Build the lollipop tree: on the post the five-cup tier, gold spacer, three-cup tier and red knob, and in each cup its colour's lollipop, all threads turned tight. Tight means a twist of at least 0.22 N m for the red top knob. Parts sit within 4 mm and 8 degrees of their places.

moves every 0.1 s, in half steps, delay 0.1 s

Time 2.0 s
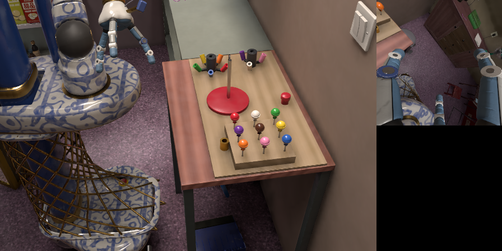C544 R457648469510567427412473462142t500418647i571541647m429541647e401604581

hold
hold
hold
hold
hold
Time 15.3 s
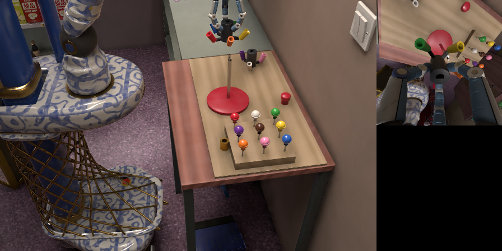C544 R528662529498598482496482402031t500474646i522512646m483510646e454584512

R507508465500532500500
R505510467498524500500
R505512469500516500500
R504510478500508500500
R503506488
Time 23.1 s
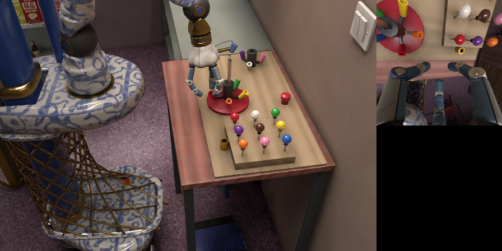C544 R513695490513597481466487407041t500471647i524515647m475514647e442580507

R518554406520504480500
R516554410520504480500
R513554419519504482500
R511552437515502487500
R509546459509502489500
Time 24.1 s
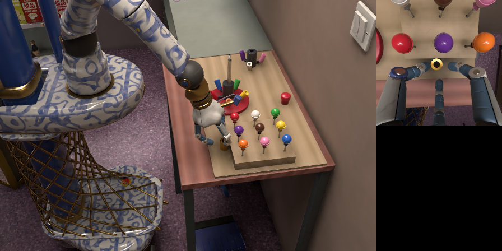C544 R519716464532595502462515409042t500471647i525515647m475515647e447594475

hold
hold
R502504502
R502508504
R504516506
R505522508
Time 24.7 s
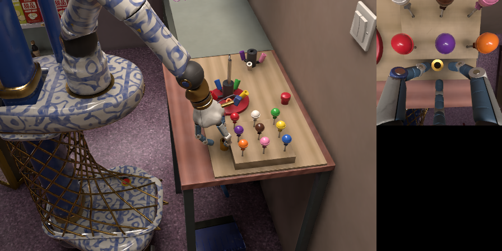C544 R519717465532595502462515409042t500471647i525515647m475515647e448595475

R503526506
R500526502t500503500i498498500m503498500
R498518500t500505500i496497500m505497500
R500512500t500505500i496497500
R500506500t500503499i496498499m504498499
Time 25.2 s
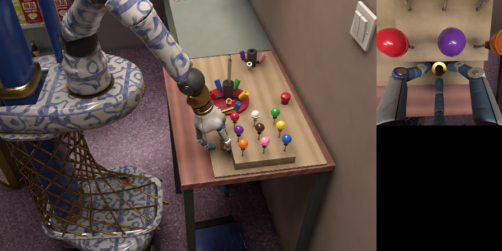C544 R520723466532595502462515409035t500475647i523513647m478513647e452598474

Rt500506498i492495497m508495497
Rt500502499i498499499m502498499
Rt500505499i495496498m505497498
Rt500508497i492493496m507496496
Ri491493496m508496496
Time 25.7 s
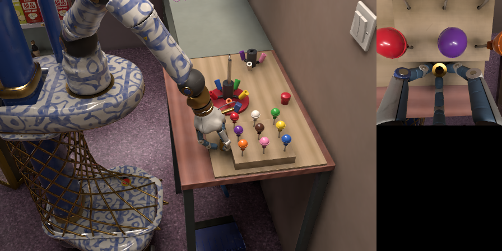C544 R520724466532595502462515409025t500478646i518512646m485509645e453598474

Rt500506498i494494497m503498499
R498498500t500504499i498494499m498501502
R494498499t500502500i501494500m496502503
R488498499i502495500m496503502
R482500500t500502500i501497500m496502502
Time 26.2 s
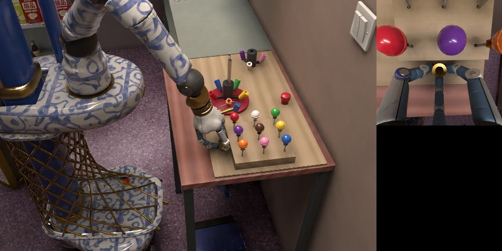C544 R519723466532595502462515409023t500477647i518511646m487507644e452598474

R482500500t500502499m497502501
R484500497t500501499i500499499
Ri499499500m501500500
Rt500499500i499500500m501499499
R500500500i501500500m500500499
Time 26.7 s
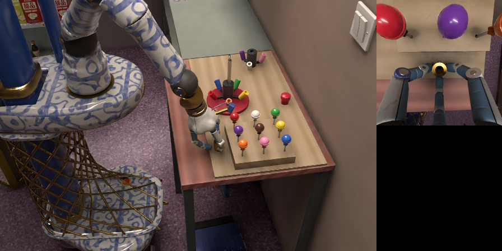C544 R515723465532595502462515409027t500477646i520512647m484509645e450597473

Rt500498500i501501499
Rt500497500i502501500m498501500
Rt500497500i503502500m497502500
Ri502501500m495503501
Rm495503501
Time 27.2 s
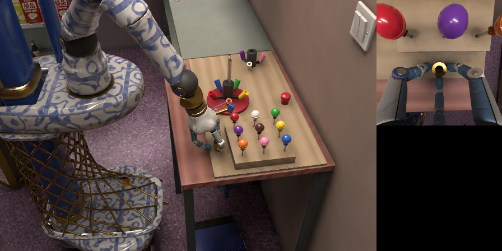C544 R515723465532595502462515409033t500473647i522513646m482510645e450597473

R506500499m496502501
R512500501m497502501
R512500501
R510500501
R506500501
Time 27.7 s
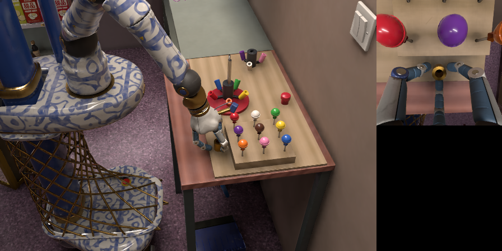C544 R517724466532595502462515409037t500473647i523513646m477513646e451597474

hold
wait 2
Rt500504499i496497499m503498499
Rt500507498i492495497m508495497
Rt500509497i489494496m511493496
Rt500508497i490494496m510494496
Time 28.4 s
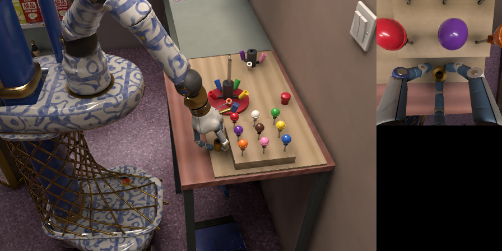C544 R518724466532595502462515409030t500476646i520511645m480512645e452598474

Rt500496502i506503503m495503503
Rt500495502i508504503m493504503
Rt500495502i508505503m492504503
Rt500498501i503502501m497502501
Rt500503500i497499500m502499500
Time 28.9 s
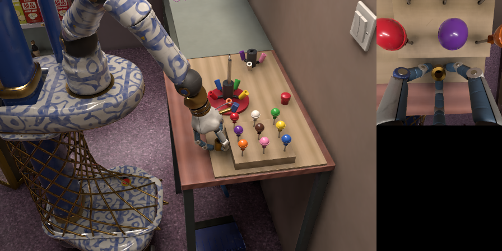C544 R518724466532595502462515409034t500475647i522513647m479512646e452598474

Rt500506499i494497499m504498500
R500500502t500506499
Rt500505500i495497500m504497500
R500498502t500504500i496497500m504497500
Rt500501500i499499500m501499500
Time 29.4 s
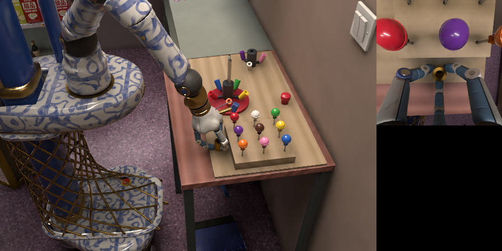C544 R518724466532595502462515409025t500480647i518510647m482511647e452597474

Rt500506497i492495496m508495496
Rt500511494i486492491m515491491
Rt500515492i481489488m519489488
Rt500514493i483489490m518490489
R500492500m517490490
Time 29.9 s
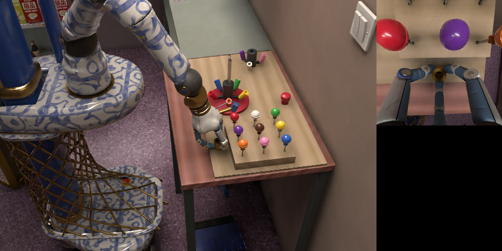C544 R518723466532595502462515409021t500482646i515510645m484509646e452597474

R500484502
R501468510500498500500
R504452520500494500500e473476514
R509440537500490500500e470472523
R513434553500486500500
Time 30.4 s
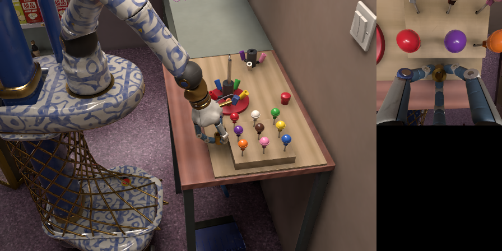C544 R518717468532595502463515408020t500482646i515510645m484509646e448594476

R516432565500484500500
R516430571500482500500
R516430571502482500500
R518430571502482500500
R518430573502482500500i485489491
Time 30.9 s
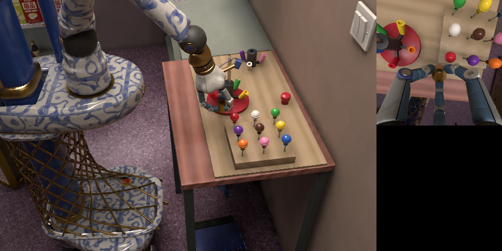C544 R522699485531595506477514404020t500482646i515510645m484509646e441585487

R516432573502482500500e481482532
R516430573502482500500e482486530
R518432569502482500500e486488529
R518438569502484500500e490490529
R516446567502486500500e496492524
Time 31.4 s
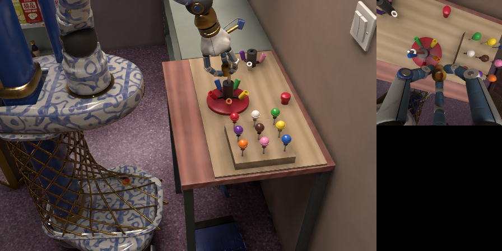C544 R526680504530595512493514401020t500482646i515509645m484509646e436581497

R513464557502488500500e501496514
R510480543500492498500e504500506
R506494526e504502502
R503502514t500509496i491491495m511492494e506502499
R503502506502500500500e506502499
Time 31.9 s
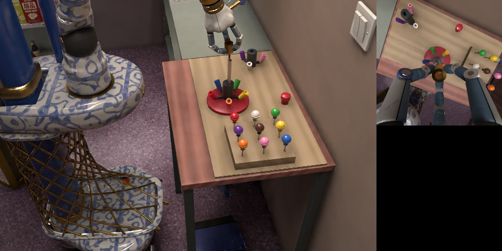C544 R529672518529595514502514401020t500482646i515509645m484509646e436580501

Rt500510496
hold
hold
hold
R500502500
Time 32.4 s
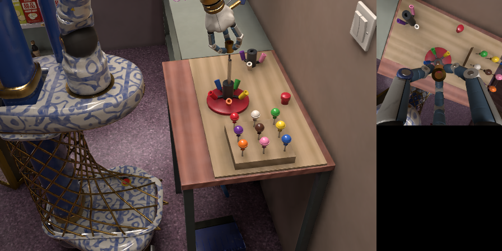C544 R529672519529594515502515401021t500481646i516509646m484509646e436580501

R500504500500500502500
R502506502498500504500
R502508502498500504500
R502510502499500506500t500511495i490493495m510492495
R500510502499500506500
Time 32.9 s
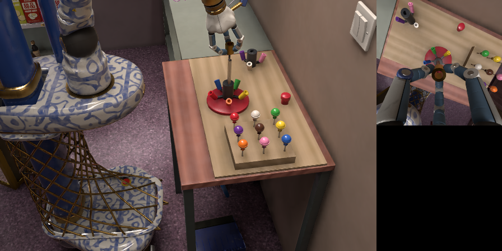C544 R529674519526596514502514401021t500481646i516509646m484509646e439581500

R502510502498500504500
R500510504498500504500
R500510502
R500510500
R500510500
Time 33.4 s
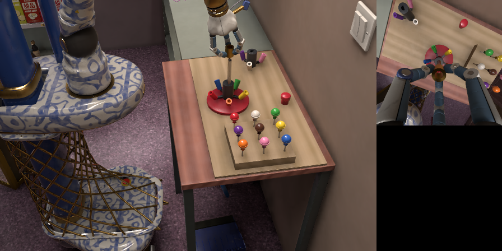C544 R529677519523596513501513401021t500481646i516509646m484509646e442582499

R500510500
R500510500
R500510500
R500510500
R500510500
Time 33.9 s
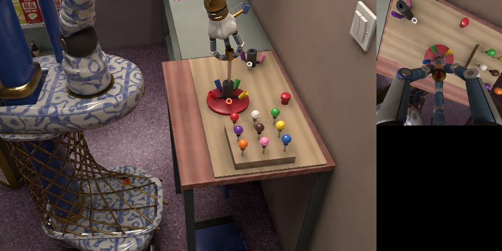C544 R529679519523596513501513401021t500481646i516509646m484509646e443582498

R500510500
R500510500
R500510500
R500506500
R500504500
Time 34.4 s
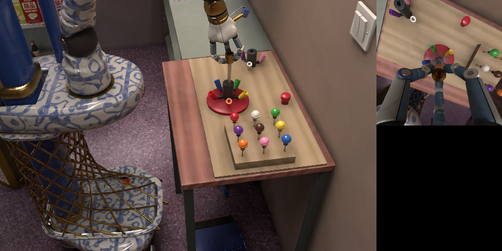C544 R529682520523596513501513401021t500481646i516509646m484509646e444583498

hold
Ri491491495
hold
hold
R500506500
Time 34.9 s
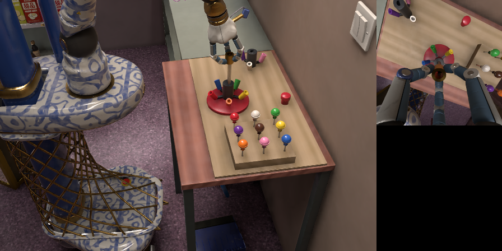C544 R529683520523596513501513401021t500481646i516509646m484509646e445583498

R500516500
R500532500
R498546500
R500552500
R500554500t500513494i489491494m511490493
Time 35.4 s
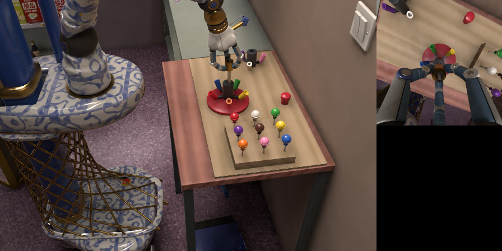C544 R529691520523596513501513401021t500481646i516509646m484509646e448585496

R500552500t500514493i487490492m513489491
R500546500t500516492i485489491m515488490e527516488
R500534500e521514490
R498522500m514489491
R498514500
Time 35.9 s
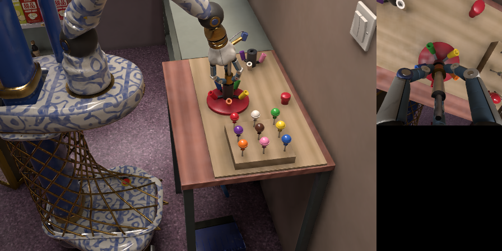C544 R529703520523596513501513401020t500481646i516509646m484509646e455589494

R500508498
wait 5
R500504500t500508497i492495497m507494497
Rt500501500i499500500m501500500
Rt500499500i501500500m499500500
Rt500499500i501500500m499501500
Rt500498500i501501500m498501500
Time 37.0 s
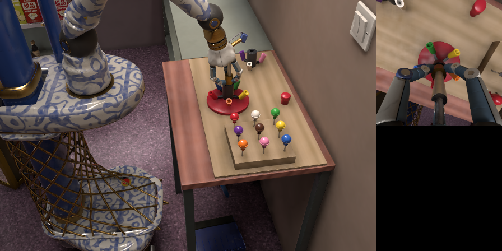C544 R529703520523596513501513401023t500479646i518509646m484509645e456589494

Rt500498499i502501499m497501500
Rt500495500i505503500m493503501
R500496500i505503500m492504501
R500488500m491505502
R500480502498498500500m492505502
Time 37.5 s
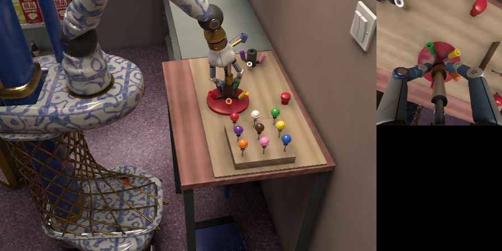C544 R529704520523596513501513401033t500474646i522512646m480511645e456589494

R501474510498494500500m498501501
R502474524498486500500t500494500i504503500m497502500
R501480538496480502500
R502490550494472503500t500496500
R503498558492468501500
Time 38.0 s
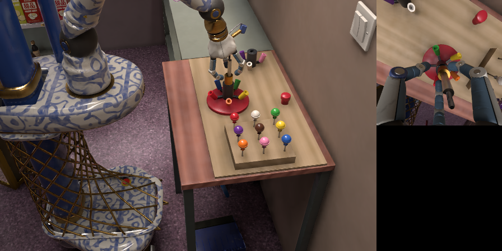C544 R529698524522597513510511401045t500469646i526515646m473515647e454588496

R505504560492466501500e527512512
R509506561492466501500e533518509
R517506557492466501500
R527504554492466501500
R535504551492464501500
